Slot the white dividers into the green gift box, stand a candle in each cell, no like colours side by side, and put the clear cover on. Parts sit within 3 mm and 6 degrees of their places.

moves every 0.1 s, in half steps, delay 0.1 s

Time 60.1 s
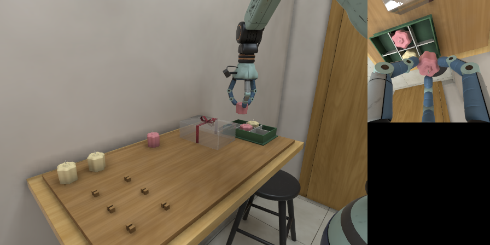C518 R558545455499600501502499600039t500471646i524513646m476513646e565441379

R500504500
R500502500
hold
hold
hold
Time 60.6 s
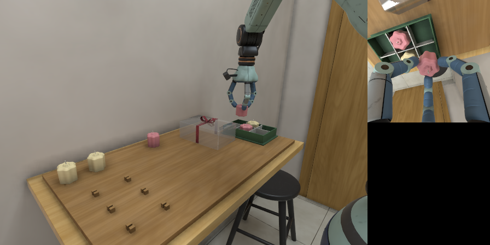C518 R558546455499600502503498600039t500471646i524513646m476513646e565441380

R500518500501498498500
R498536499
R498550499
R500552500
R501542498
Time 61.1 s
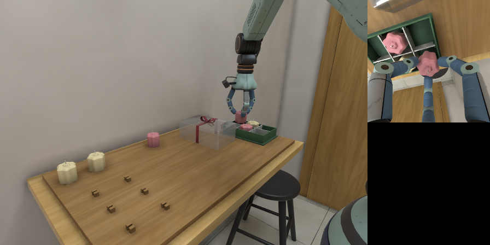C518 R558555455500600502502498600039t500471646i524513646m476513646e564444382

R501526498
R500514500
hold
hold
Rt500507498i493495498
hold
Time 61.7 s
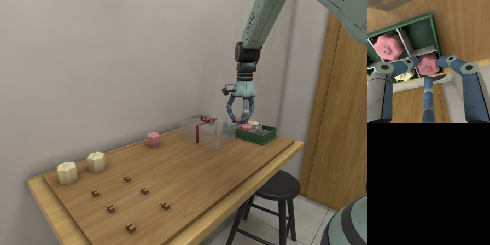C518 R558560455499600502502498600039t500471646i524513646m476513646e564447385

R501498498
R501496498
hold
hold
hold
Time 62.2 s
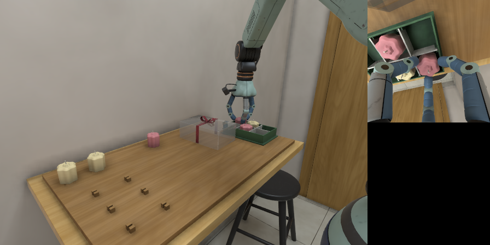C518 R558560455499600502502498600039t500471646i524513647m477513646e564447384

Rt500504499i496497499m504498499
Rt500499500i499500500m501500500
Rt500498500i502501500m498501500
Rt500498500m498501500
hold
Rt500501500i502501500m498501500
